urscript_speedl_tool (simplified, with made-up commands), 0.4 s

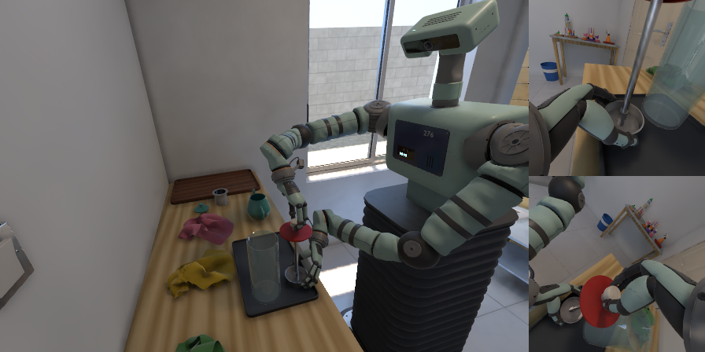R 65 374 547, -1 100 1, 36 1 -93, 22, tips 13 21 104, 18 56 105, 3 56 105. L 67 567 549, -77 58 -28, -34 0 94, 63, tips 13 -3 105, 17 -78 105, 3 -79 105. Base. Camera 592, -2 39 92, 100 6 0

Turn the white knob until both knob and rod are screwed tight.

right: speedl(in_tool([-0.002, 0.005, -0.001, 0.00, 0.02, 2.22]), a=5)
right: rq_move(233)
right: set_thumb([0.000, 0.004, -0.001])
right: set_index([0.000, 0.000, 0.000])
right: set_middle([0.000, 0.000, 0.000])
left: speedl(in_tool([0.000, 0.000, 0.000, 0.00, 0.00, 0.00]), a=5)
left: rq_move(101)
left: set_thumb([0.000, 0.000, 0.000])
left: set_index([0.000, 0.000, 0.000])
left: set_middle([0.000, 0.000, 0.000])
set_base([0.000, 0.000, 0.000])
